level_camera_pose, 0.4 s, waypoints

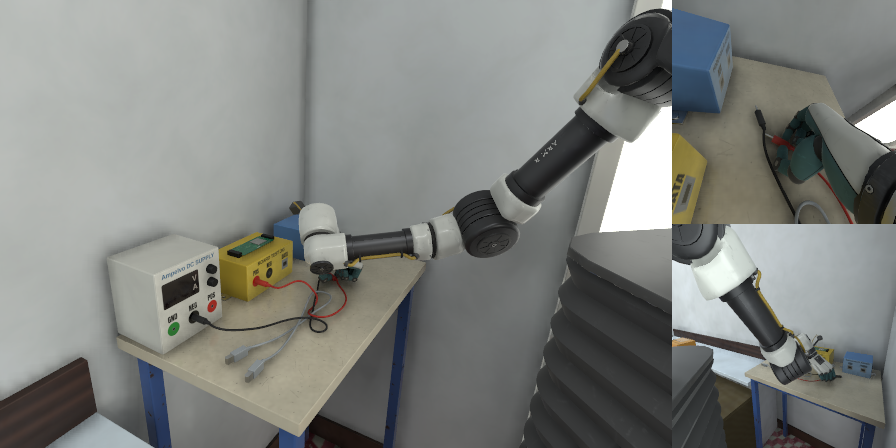R 12 444 864, -19 95 24, 78 0 62, 2, tips 18 34 107, 18 58 108, 7 44 74, -10 40 66, -21 39 59. Camera 442, 1 33 94, 100 -4 0
R503611466481595524578500562002t500500500i500500500m500500500r500500500l500500500

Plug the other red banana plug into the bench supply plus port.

R503611466481595524578500562000t501513492i503487492m500500497r500501498l500501497
